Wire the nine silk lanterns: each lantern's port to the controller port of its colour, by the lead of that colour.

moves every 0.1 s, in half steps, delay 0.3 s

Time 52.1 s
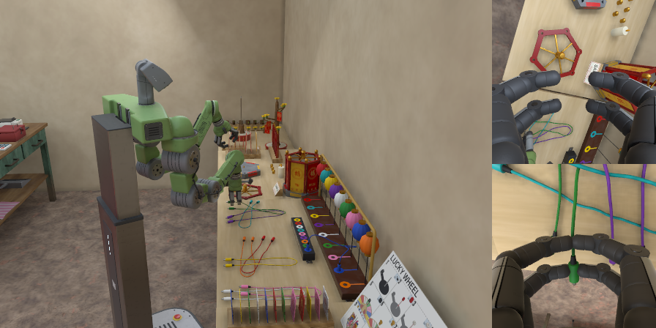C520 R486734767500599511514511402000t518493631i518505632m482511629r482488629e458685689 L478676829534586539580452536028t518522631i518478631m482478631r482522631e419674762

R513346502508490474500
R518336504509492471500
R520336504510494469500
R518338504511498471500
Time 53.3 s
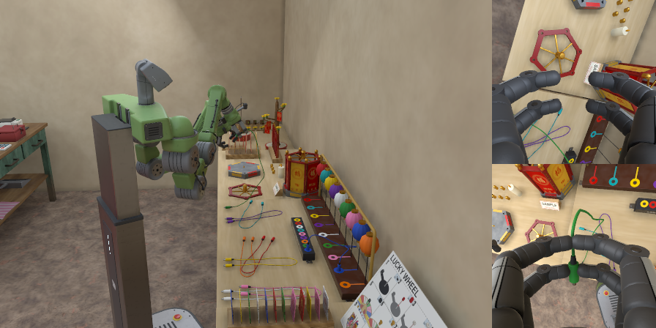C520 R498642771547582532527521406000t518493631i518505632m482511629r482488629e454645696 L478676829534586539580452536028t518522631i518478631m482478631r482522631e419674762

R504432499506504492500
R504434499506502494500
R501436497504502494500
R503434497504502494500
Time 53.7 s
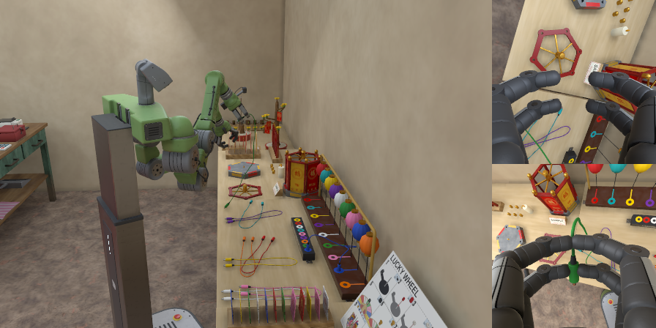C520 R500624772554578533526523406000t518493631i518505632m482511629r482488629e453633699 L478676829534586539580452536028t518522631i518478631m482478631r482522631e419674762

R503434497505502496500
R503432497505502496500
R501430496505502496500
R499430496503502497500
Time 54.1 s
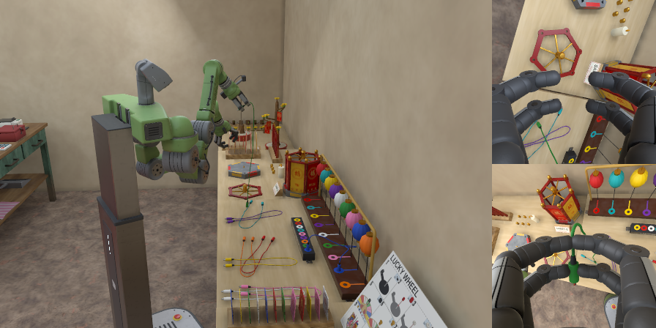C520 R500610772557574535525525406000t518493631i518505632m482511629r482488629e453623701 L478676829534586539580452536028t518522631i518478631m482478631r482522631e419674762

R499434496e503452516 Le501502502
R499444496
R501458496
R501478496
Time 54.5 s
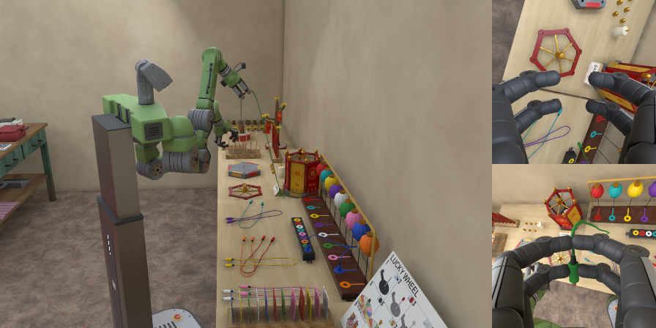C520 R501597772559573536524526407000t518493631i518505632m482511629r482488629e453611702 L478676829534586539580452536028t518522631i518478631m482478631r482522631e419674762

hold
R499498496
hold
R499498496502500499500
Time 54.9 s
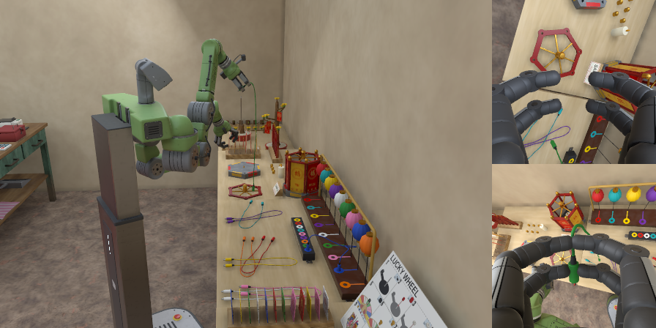C520 R501588772559573536524526407000t518493631i518505632m482511629r482488629e453604704 L478676829534586539580452536028t518522631i518478631m482478631r482522631e419674762

hold
hold
hold
hold
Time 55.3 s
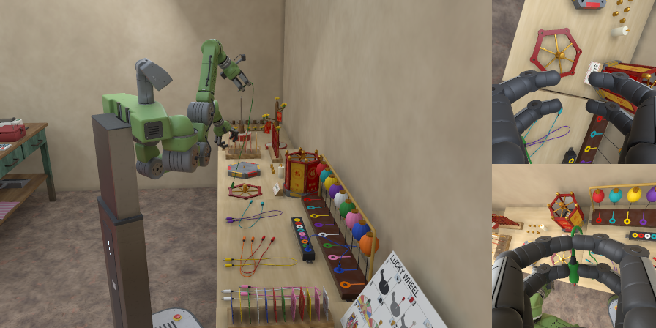C520 R501588772559572536524527407000t518493631i518505631m482511629r482488629e453604704 L478676829534586539580452536028t518522631i518478631m482478631r482522631e419674762

hold
hold
hold
hold
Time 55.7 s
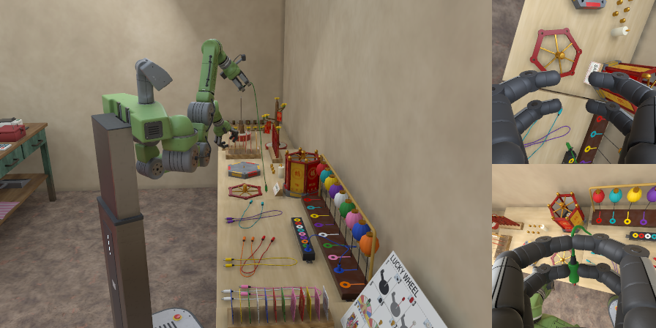C520 R501588772559572536524527407000t518493631i518505631m482511629r482488629e453604704 L478676829534586539580452536028t518522631i518478631m482478631r482522631e419674762

hold
hold
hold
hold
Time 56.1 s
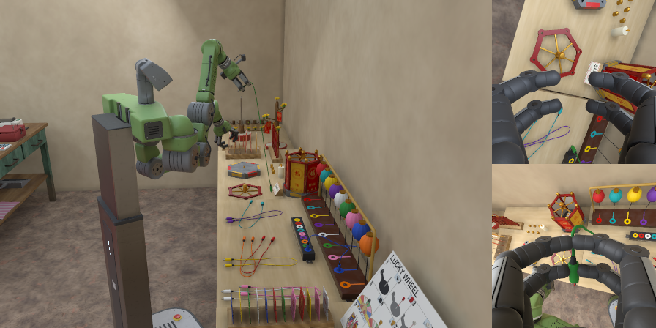C520 R501588772559572536524527407000t518493631i518505631m482511629r482488629e453604704 L478676829534586539580452536028t518522631i518478631m482478631r482522631e419674762

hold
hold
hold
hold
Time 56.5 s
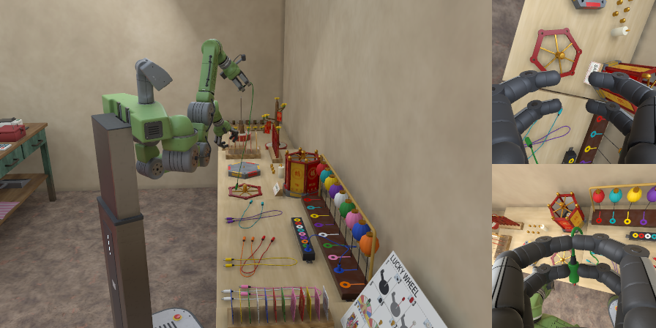C520 R501588772559572536524527407000t518493631i518505631m482511629r482488629e453604704 L478676829534586539580452536028t518522631i518478631m482478631r482522631e419674762

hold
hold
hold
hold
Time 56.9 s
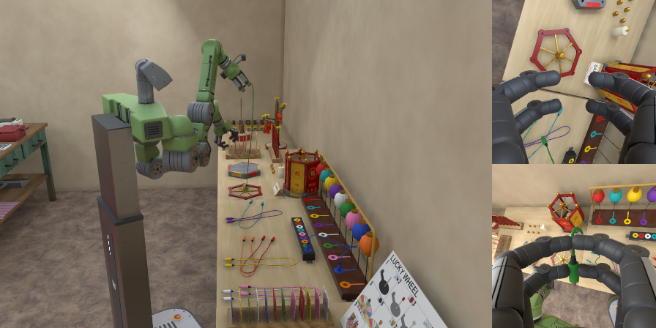C520 R501588772559572536524527407000t518493631i518505631m482511629r482488629e453604704 L478676829534586539580452536028t518522631i518478631m482478631r482522631e419674762

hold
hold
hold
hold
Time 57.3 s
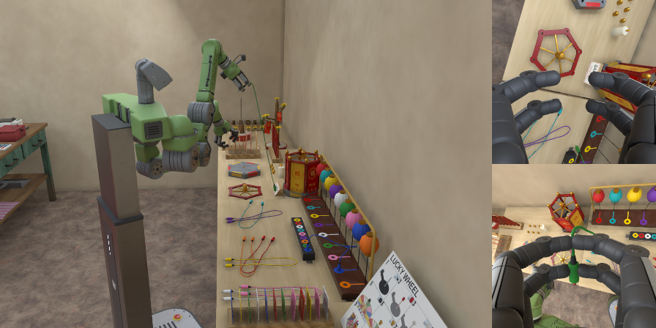C520 R501588772559572536524527407000t518493631i518505631m482511629r482488629e453604704 L478676829534586539580452536028t518522631i518478631m482478631r482522631e419674762

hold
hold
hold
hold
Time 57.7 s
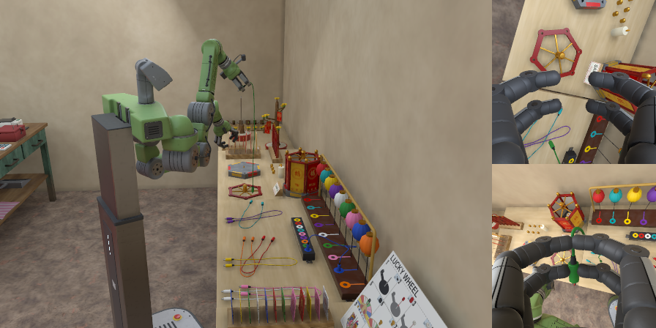C520 R501588772559572536524527407000t518493631i518505631m482511629r482488629e453604704 L478676829534586539580452536028t518522631i518478631m482478631r482522631e419674762

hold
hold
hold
R506496475
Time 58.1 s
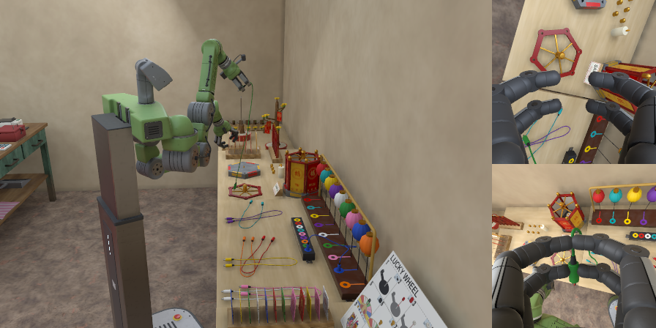C520 R501588772559572536524527407000t518493631i518505631m482511629r482488629e453604704 L478676829534586539580452536028t518522631i518478631m482478631r482522631e419674762

R515496451499504498500
R527496425497514499500e511512477
R532504409495526498500e509516478 Le503500503
R538520396491540492500
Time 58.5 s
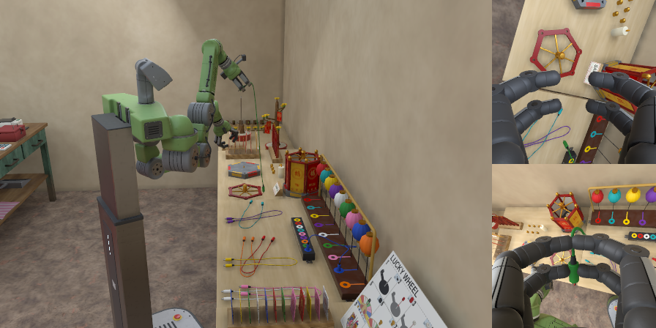C520 R502588771559572536524527407000t518493631i518505631m482511629r482488629e454604703 L478676829534586539580452536028t518522631i518478631m482478631r482522631e419674762

R540540389489552487500
R538566396487554479500
R536586407481548470500t501524478
R531592424479538465500
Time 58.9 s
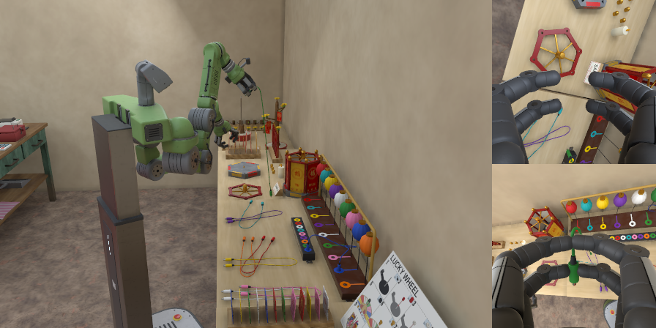C520 R511591750569570519504523403000t518493631i518505631m482511629r482488629e455609696 L478676829534586539580452536028t518522631i518478631m482478631r482522631e419674763

R525592437481530462500
R524596441483524462500
R527598442481518458500
R530602439479514458500
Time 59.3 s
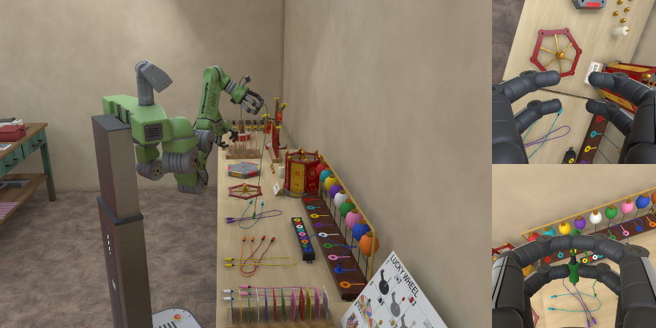C520 R519608731584553489478515404000t519493631i518504631m482511629r482488629e453630691 L478676829534586539580452536028t518522631i518478631m482478631r482522631e419674763

R535608435478520461500
R542610433478530465500
R549610433476548472500
R553608433476558481500
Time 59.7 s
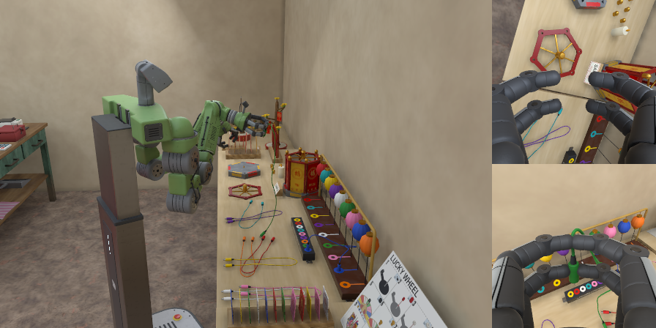C520 R525628719593524473470510405000t519493631i518505631m482511629r482488629e451662682 L478676829534586539580452536028t518522631i518478631m482478631r482522631e419674763

R556606430481548488500t499523479
R557602426488532496500
R557600419496516499500
R557598419
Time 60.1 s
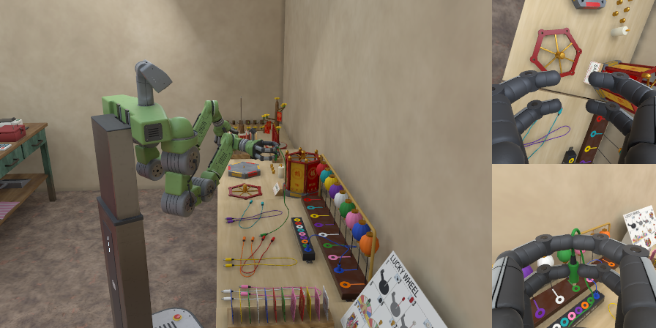C520 R536651704581500441441503419000t519494631i518505631m482511629r482488629e453677675 L478676829534586539580452536028t518522631i518478631m482478631r482522631e419674763

R556600424
R556602430
R559608438500498500500
R555612445
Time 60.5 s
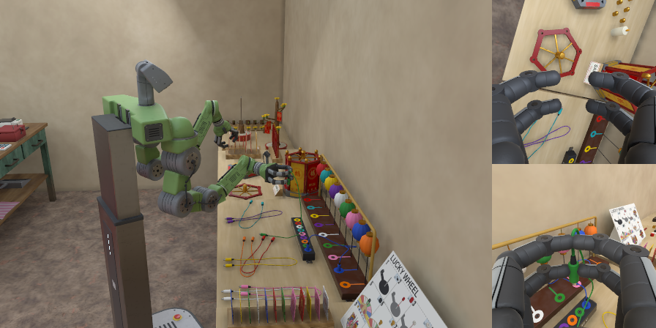C520 R547669689574497433433501426000t519494631i518505632m482511629r482488629e457686669 L478676829534586539580452536028t518522631i518478631m482478631r482522631e419674763

R549618452
R540618461
R527608474
R516590486
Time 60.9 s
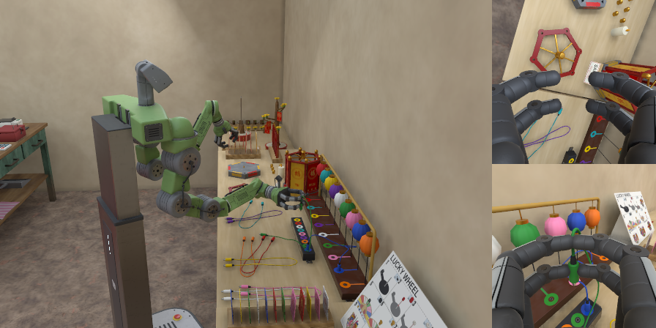C520 R561696674574496433433501426000t519494631i518505632m482511629r482488629e459693663 L478676829534586539580452536028t518522631i518478631m482478631r482522631e419674763

R509566495
R504544499
R499522498
hold
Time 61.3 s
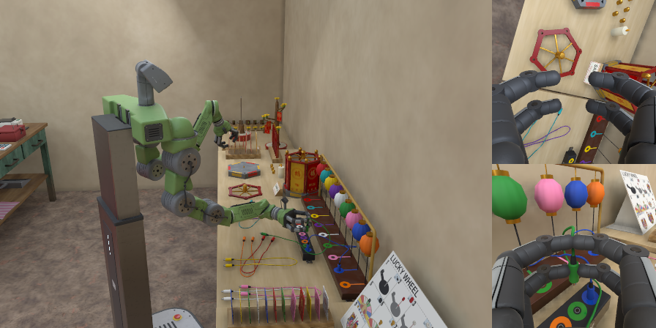C520 R566715670574496433433501426000t519494631i518505632m482511629r482488629e462698663 L478676829534586539580452536028t518522631i518478631m482478631r482522631e419674763

hold
hold
hold
hold
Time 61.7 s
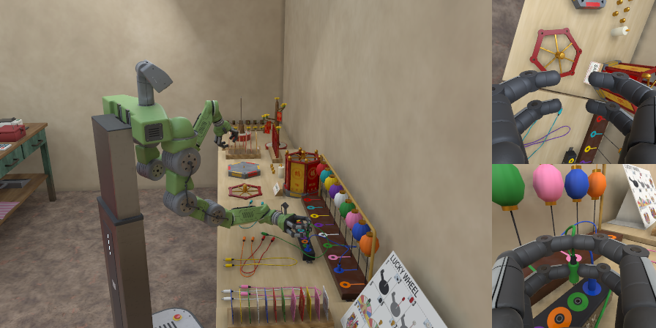C520 R567721669575497434434501425000t519494631i518505632m482511629r482488629e464699664 L478676829534586539580452536028t518522631i518478631m482478631r482522631e419674763

R498498501
hold
hold
R499500498
R496510495
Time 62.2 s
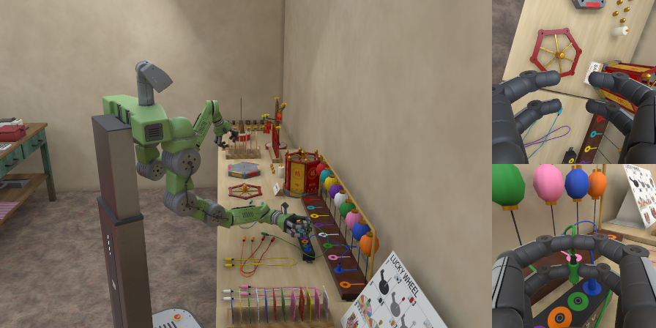C520 R567721670575497434434501425000t519494631i518505632m482511629r482488629e464699664 L478676829534586539580452536028t518522631i518478631m482478631r482522631e419674763

R495518491
R496520493
R499518496
R499518498
R497518499
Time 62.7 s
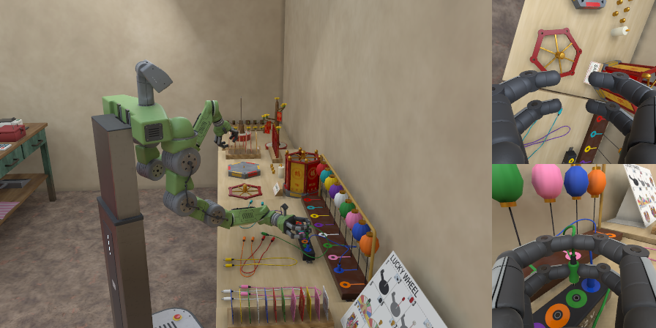C520 R566723669575497434434501425000t519494631i518505632m482511629r482488629e463699664 L478676829534586539580452536028t518522631i518478631m482478631r482522631e419674763

R497516499
R497514499
R498512501
R496514501
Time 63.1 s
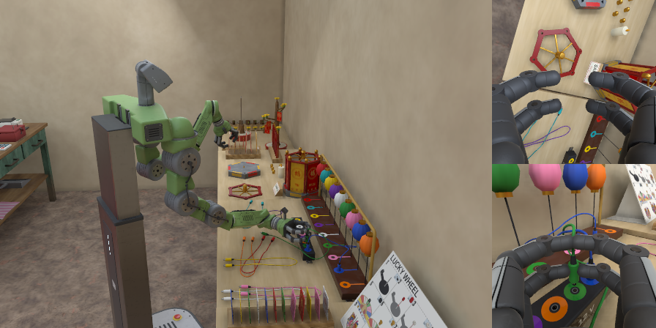C520 R566728669575497434434501425000t519494631i518505632m482511629r482488629e464700664 L478676829534586539580452536028t518522631i518478631m482478631r482522631e419674763

R496518501i500466464
R494522502501500502500r500532472
R494520502
Rt500523478m500468471
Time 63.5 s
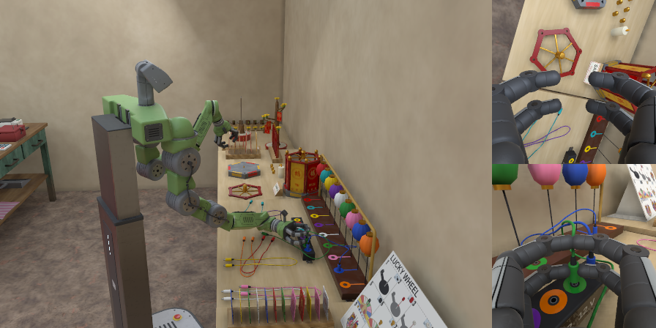C520 R566730669575496434434501425000t519494631i518505632m482510630r482488629e465700665 L478675829534586539580452536028t518522631i518478631m482478631r482522631e419674763

hold
Rr500532471
hold
hold
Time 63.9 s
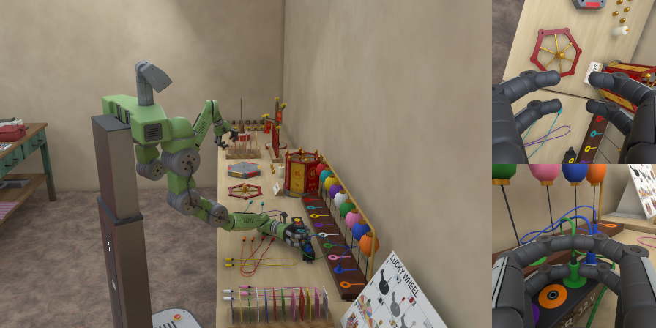C520 R566732669575496434434501425000t519494631i518505632m482511630r482489630e466701666 L478676829534586539580452536028t518522631i518478631m482478631r482522631e419674763

R494506502
R494504502t499524478
R494500502
R494498502
R494496502i500465464
hold
R494500502
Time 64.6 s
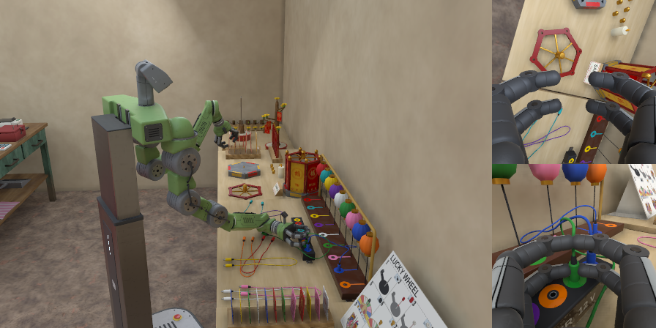C520 R566732669575497434434501425000t518494631i518505632m482511630r482489630e466701666 L478676829534586539580452536028t518522631i518478631m482478631r482522631e419674763

R494502502
R494504502i500465463m500467470
Rt500524478
hold
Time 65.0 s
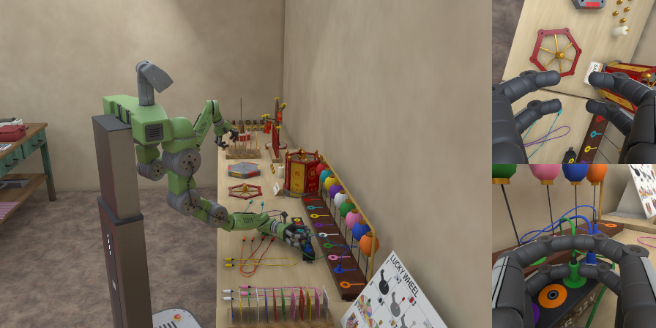C520 R566732669575497434434501425000t518494631i518505632m482511630r482489630e466701666 L478676829534586539580452536028t518522631i518478631m482478631r482522631e419674763

hold
R499498498500500500500t500524477r500533470
hold
hold
R498500501
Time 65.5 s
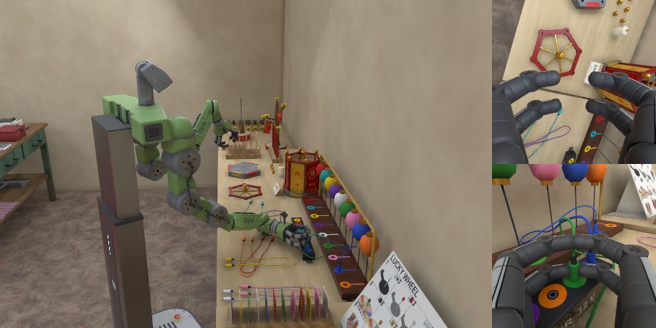C520 R566732669575497434434501425000t519494632i518505632m482510630r482489630e466701666 L478675829534586539580452536028t518522631i518478631m482478631r482522631e419674763

R499498498
hold
hold
hold
Rt500524478i500465464m500468471r500532472
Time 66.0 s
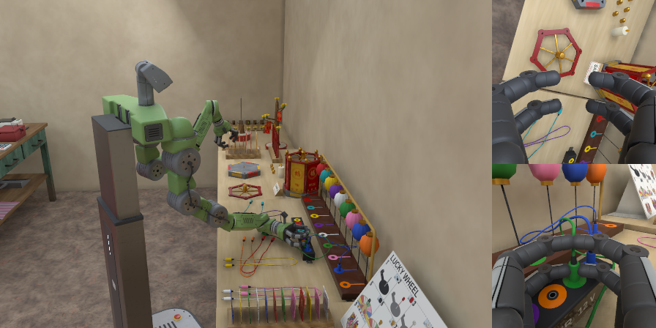C520 R566732669575497434434501425000t519494632i518505632m482510630r482489630e466701666 L478675829534586539580452536028t518522631i518478631m482478631r482522631e419674763

Rt500515485i500475476m500476481r500524481
Rt500499496i500497492m500494495r500507495
Rt500488500i500512498m500507500r500494500
Rt500487500i500515499m500509500r500492500
Rt500488502i500515501m500509501r500491501
Rt500496500i500507501m500505501r500495501
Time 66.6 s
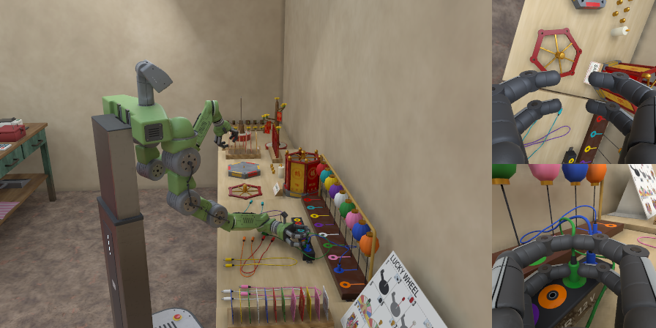C520 R566732669575497434434501425000t519493630i518505632m482511630r482489630e466701666 L478676829534586539580452536028t518522631i518478631m482478631r482522631e419674763

Ri500501500m500501500r500499500
R494500502t500501500m500499500r500501500
R483500512
R472498522501500502500
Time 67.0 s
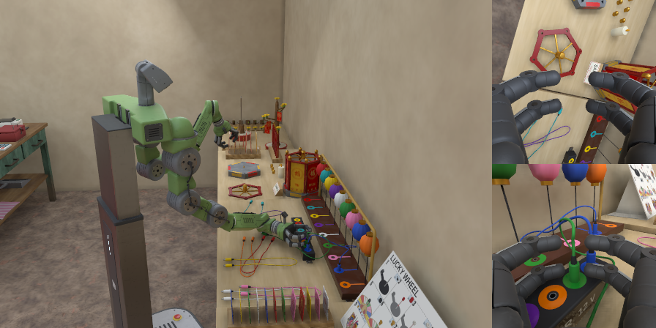C520 R566732669575497434434501425023t519480631i518520630m482520631r482480631e466701666 L478676829534586539580452536028t518522631i518478631m482478631r482522631e419674763

R462494532
R456490538
R456480538
R459468533
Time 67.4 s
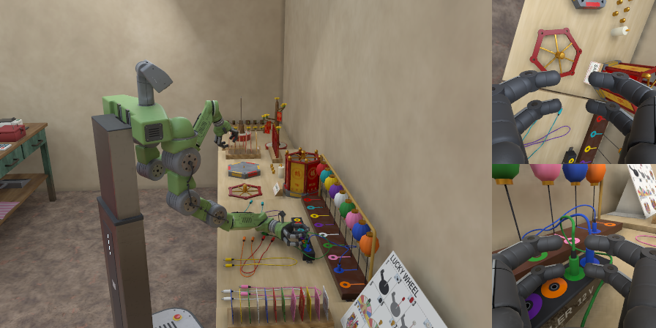C520 R563732671575497434434501425022t519481631i518519630m482519630r482481630e464701666 L478676829534586539580452536028t518522631i518478631m482478631r482522631e419674763

R467456528
R476456521
R486472509
hold
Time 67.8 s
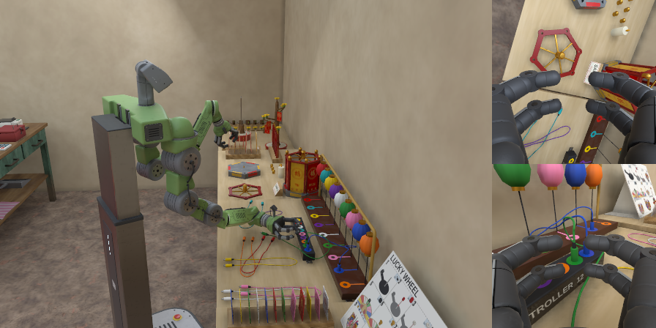C520 R554728680575498434434501425022t519481631i518519630m482519630r482481630e460700667 L478676829534586539580452536028t518522631i518478631m482478631r482522631e419674763

hold
hold
hold
R496488495504504507500
